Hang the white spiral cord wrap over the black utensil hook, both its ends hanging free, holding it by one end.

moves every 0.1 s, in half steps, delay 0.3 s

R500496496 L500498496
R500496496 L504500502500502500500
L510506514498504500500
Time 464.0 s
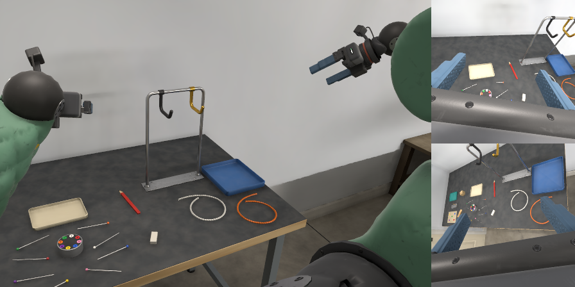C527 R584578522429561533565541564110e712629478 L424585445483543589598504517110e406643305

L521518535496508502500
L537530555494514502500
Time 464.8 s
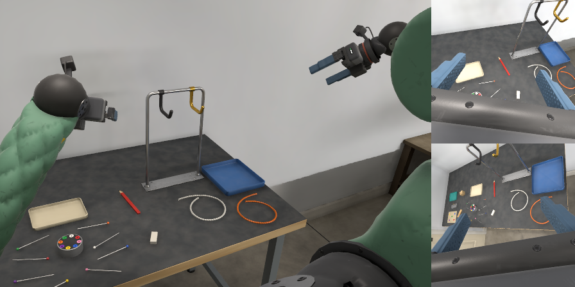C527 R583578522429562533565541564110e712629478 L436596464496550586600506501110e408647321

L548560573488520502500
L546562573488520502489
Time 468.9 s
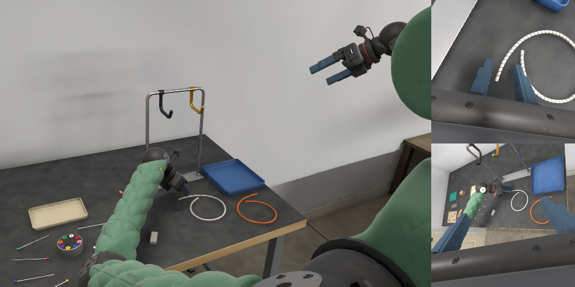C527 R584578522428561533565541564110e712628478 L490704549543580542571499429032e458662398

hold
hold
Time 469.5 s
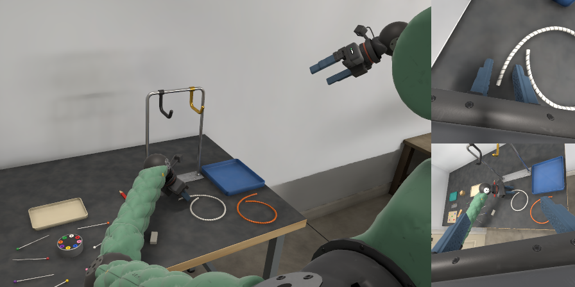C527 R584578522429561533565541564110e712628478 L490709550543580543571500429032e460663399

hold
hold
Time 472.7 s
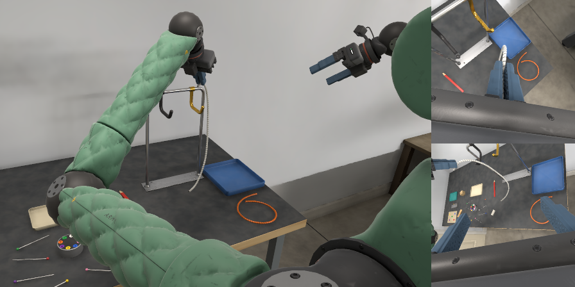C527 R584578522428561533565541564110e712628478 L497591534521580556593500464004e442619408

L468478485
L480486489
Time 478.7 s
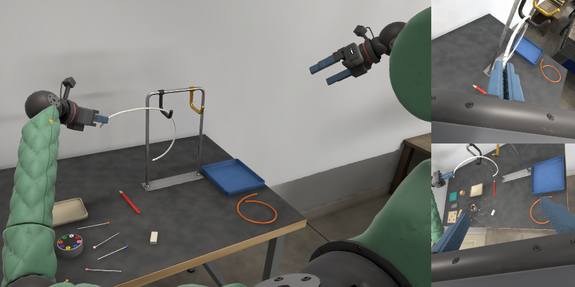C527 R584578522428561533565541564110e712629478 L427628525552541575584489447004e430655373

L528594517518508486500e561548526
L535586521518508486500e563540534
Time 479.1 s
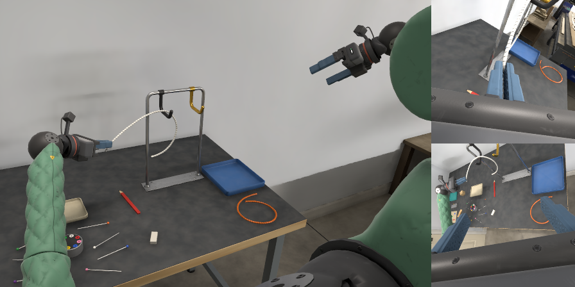C527 R584578522429561533565541564110e712629478 L430650527560526575579488440004e440668372

L555568533516508488500e565512554
L559562534516508488500e564504558
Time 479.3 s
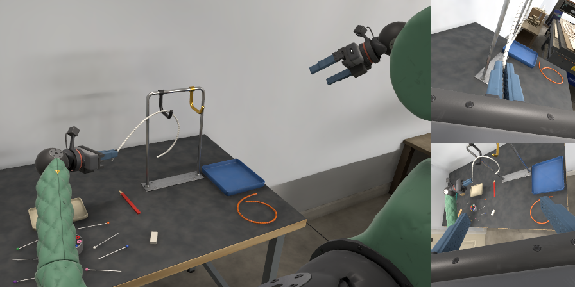C527 R584578522429561533565541564110e712629478 L434659530564517575577489437004e446673374

L553544531514506490500
L545530525510504492500
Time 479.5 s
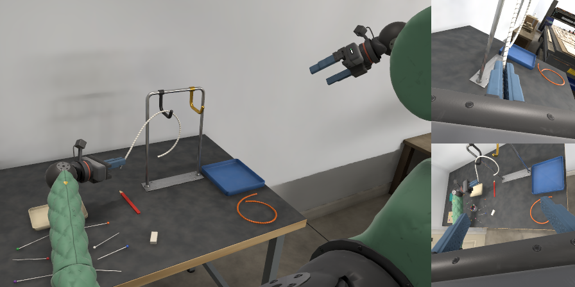C527 R584578522429561533565541564110e712629478 L439668534567510574574489434004e453677377

L532518517508504494500
L520508509
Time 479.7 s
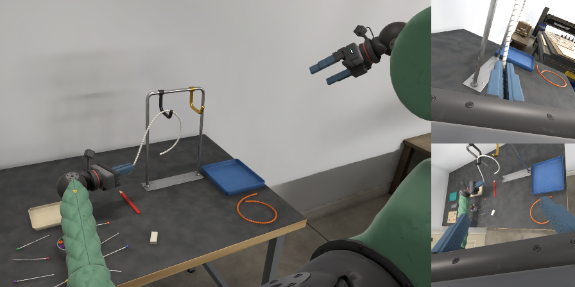C527 R584578522429561533565541564110e712628478 L446674538569502572572490431004e460679382

L506500502502500498500
hold
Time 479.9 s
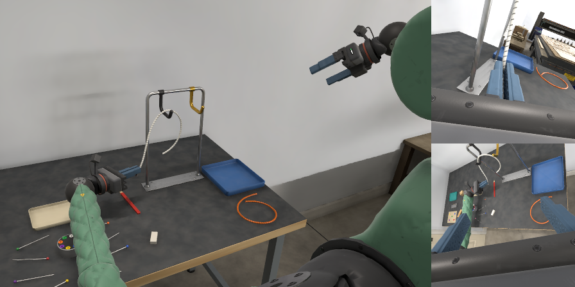C527 R584578522429561533565541564110e712628478 L451678541571498571570491430004e465679386

hold
L500496496
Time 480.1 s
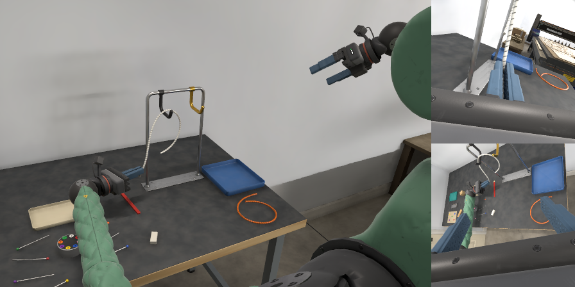C527 R584578522429561533565541564110e712628478 L452678542571496570570491429004e466679388

hold
hold
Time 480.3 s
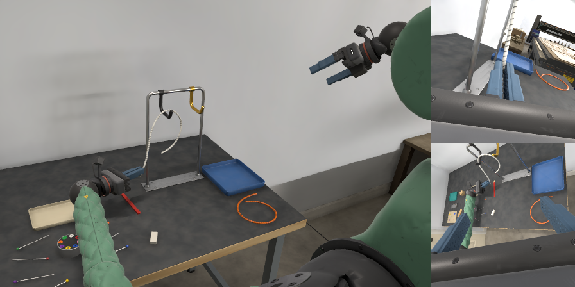C527 R584578522429561533565541564110e712628478 L452679542571496570570491429004e467679388

hold
hold
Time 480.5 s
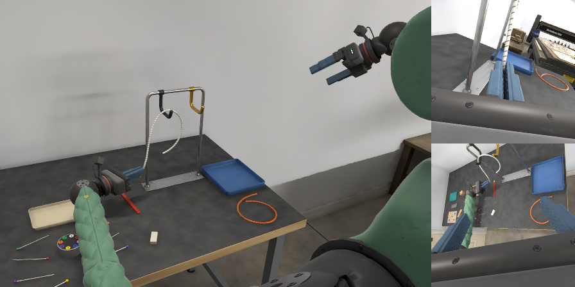C527 R584578522429561533565541564110e712628478 L452679542571496570570491429004e467679388

hold
hold
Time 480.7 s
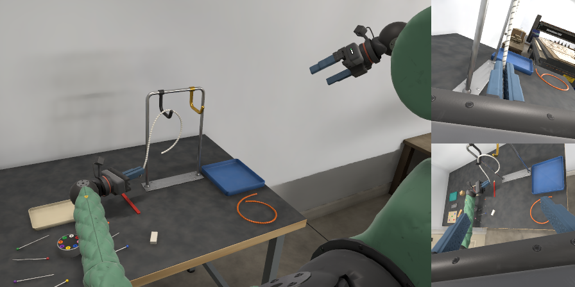C527 R584578522429561533565541564110e712628478 L452679542571496570570491429004e467679388

hold
hold
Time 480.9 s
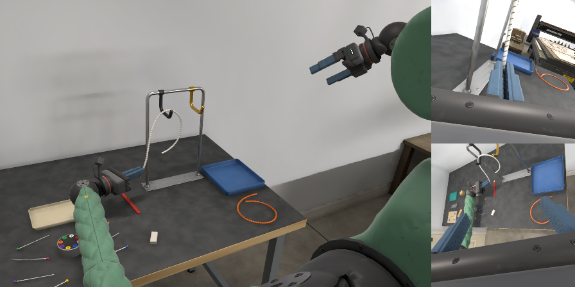C527 R584578522429561533565541564110e712628478 L452679542571496570570491429004e467679388

hold
hold
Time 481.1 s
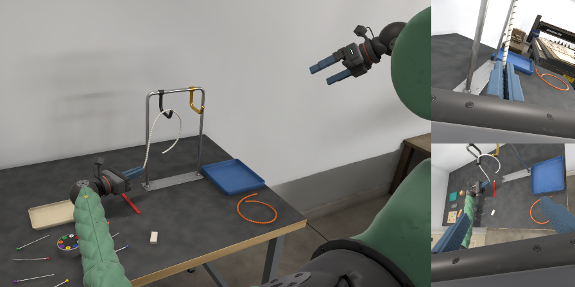C527 R584578522429561533565541564110e712628478 L452679542571496570570491429004e467679388

L500496496500500500526
hold
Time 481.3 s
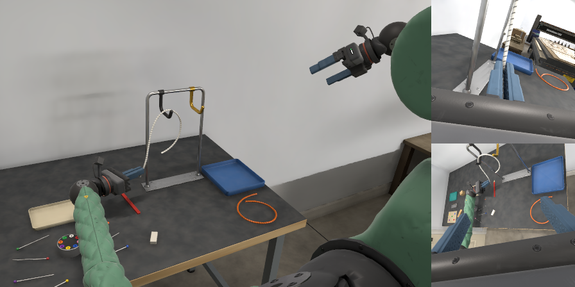C527 R584578522429561533565541564110e712628478 L452679542571496570570491429004e467679388

hold
hold
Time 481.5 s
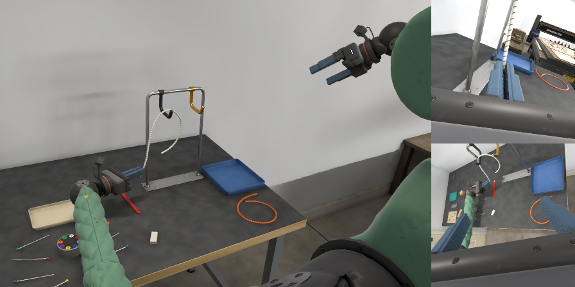C527 R584578522429561533565541564110e712628478 L452679542571496570570491429004e467679388

L500496496500500500530
L494496492
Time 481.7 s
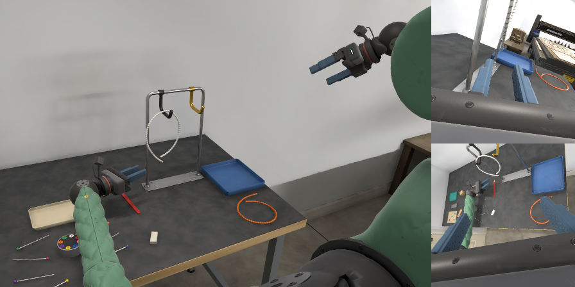C527 R584578522429561533565541564110e712628478 L452679542571496570570491429030e467679388

L488496484
L479492465
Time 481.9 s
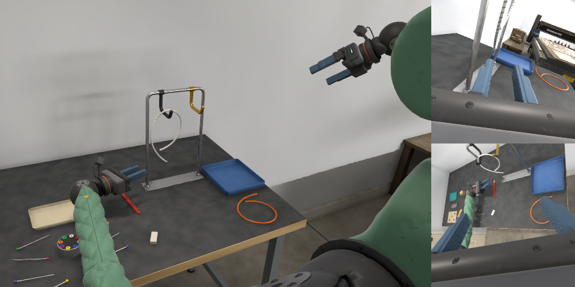C527 R584578522429561533565541564110e712628478 L452679542571496570570491429040e467679388

L467486447
L460478433
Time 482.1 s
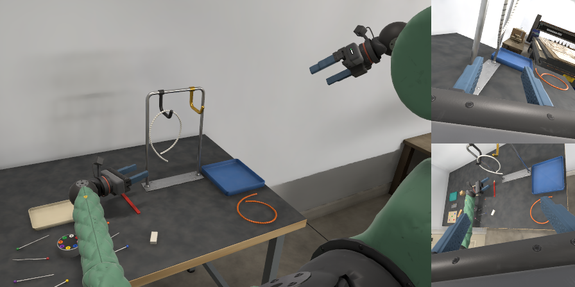C527 R584578522428561533565541564110e712628478 L451679541571496570570490429060e466679388

L460468425
L464464429
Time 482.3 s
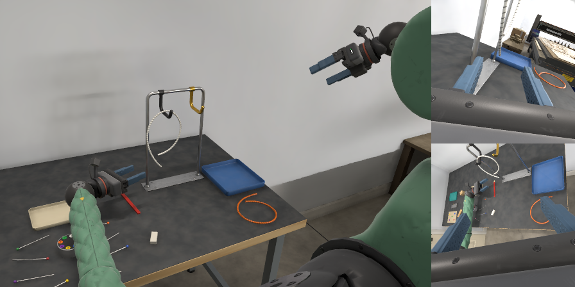C527 R584578522428561533565541564110e712628478 L449678538571496570570490429060e465680385

L472462441e485508472
L481470455
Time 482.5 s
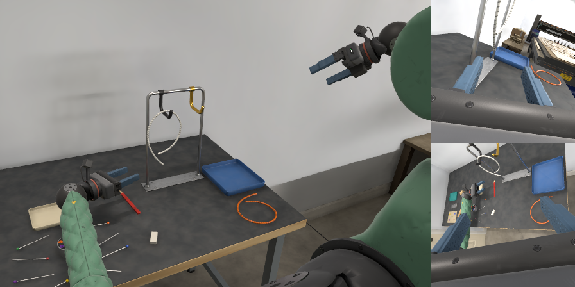C527 R584578522428561533565541564110e712628478 L444675530571496571570491429060e462683379

L489480472
L494488486
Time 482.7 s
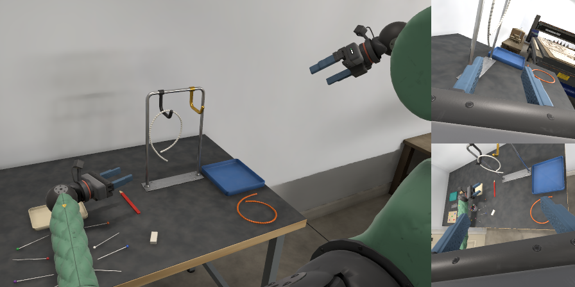C527 R584578522429561533565541564110e712628478 L441672523571496571570490429060e459686372

L498494492
hold
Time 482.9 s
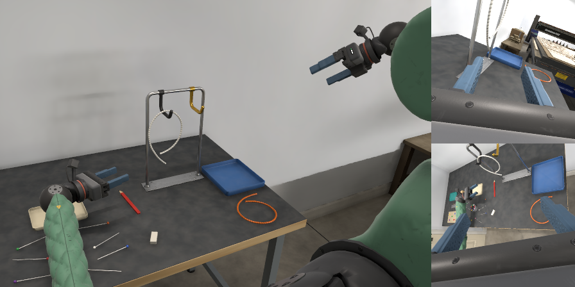C527 R584578522428561533565541564110e712629478 L439669519571496571570491429060e458687369

hold
hold
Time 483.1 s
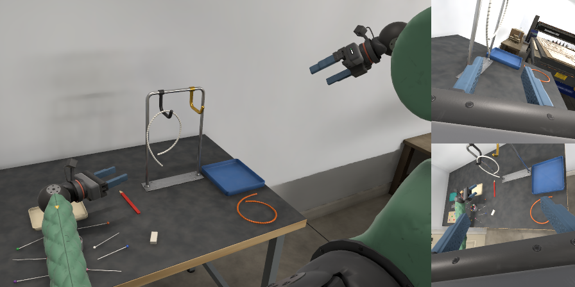C527 R584578522428561533565541564110e712629478 L439669518571496570570490429060e458687368

hold
hold
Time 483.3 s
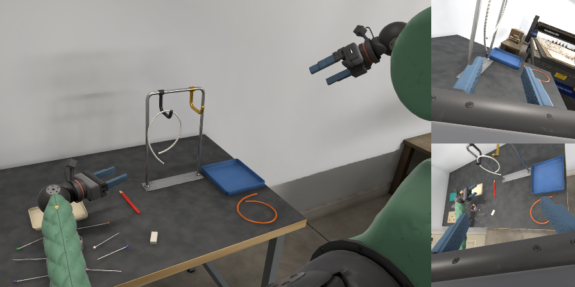C527 R583578522428561533565541564110e712628478 L439669518571496570570490429060e458687367

L502498498
hold
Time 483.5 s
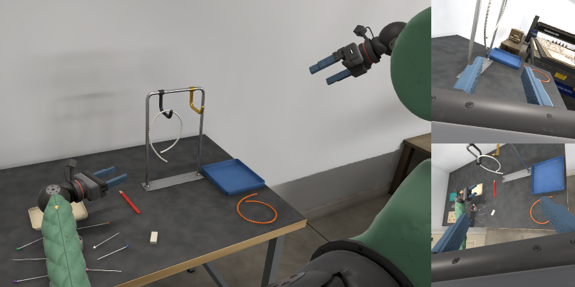C527 R583578522428561533565541564110e712628478 L439668518571496570570490429060e458687367

hold
hold
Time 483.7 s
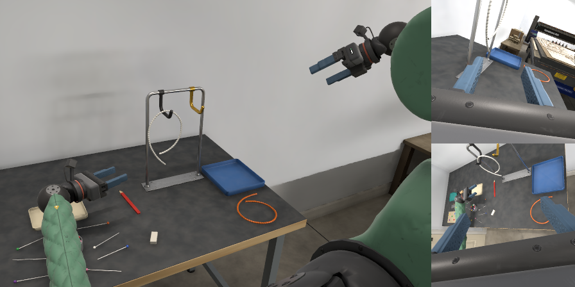C527 R583578522428561533565541564110e712628478 L439669518571496570570490429060e458687367

hold
hold
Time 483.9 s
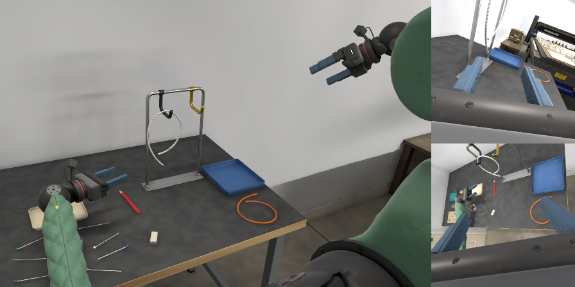C527 R584578522429561533565541564110e712629478 L439669518571496570570490429060e458687368

hold
hold
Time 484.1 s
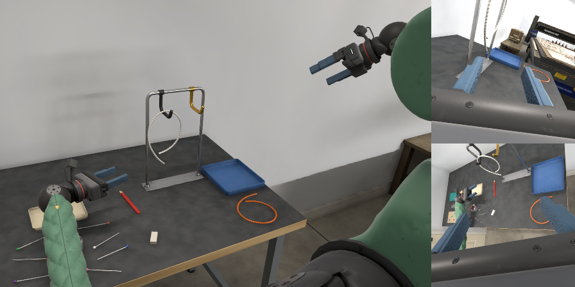C527 R584578522429561533565541564110e712629478 L439669518571496570570490429060e458687368

hold
hold
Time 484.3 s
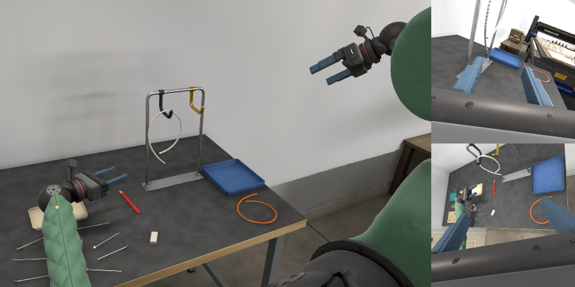C527 R584578522429561533565541564110e712628478 L439669518571496570570490429060e458687368

hold
hold
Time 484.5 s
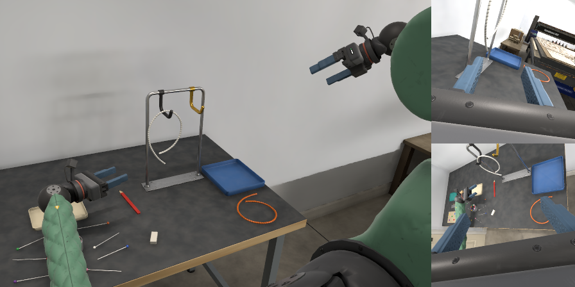C527 R584578522429561533565541564110e712628478 L439669518571496570570490429060e458687368

hold
hold
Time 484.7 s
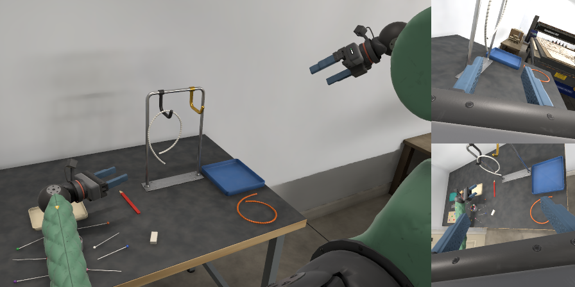C527 R584578522429561533565541564110e712628478 L439669518571496570570490429060e458687368

hold
hold
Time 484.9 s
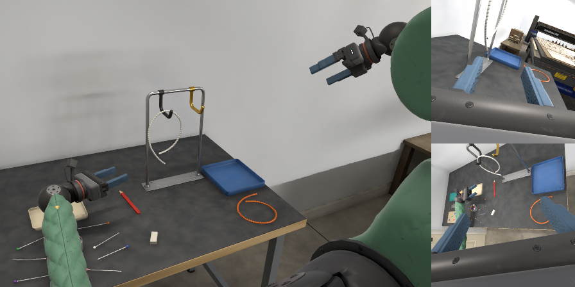C527 R584578522429561533565541564110e712628478 L439669518571496570570490429060e458687368

done
